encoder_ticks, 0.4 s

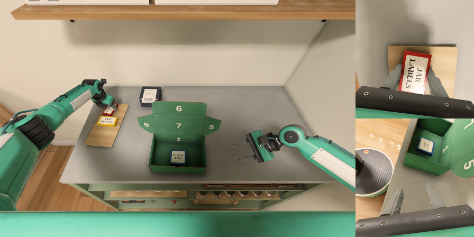R joints 6 61 -27 119 88 -62 93, 426 -246 986, 6 65 -76, 89 32 34, 50. L joints 60 30 -70 38 73 -60 -10, 776 404 873, 20 -6 -98, -27 -96 0, 54. Torso joints 808. Base. Head 0 52. Camera 130 -1 1592, 62 0 -79, 0 -100 0
2119,2743,1736,3402,3045,1347,3108,50,2731,2394,1249,2485,2880,1363,1936,54,808,0,0,2048,2047,2635

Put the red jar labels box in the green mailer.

2118,2745,1736,3404,3045,1348,3109,50,2741,2427,1250,2556,2868,1332,1976,50,808,0,0,2048,2047,2635
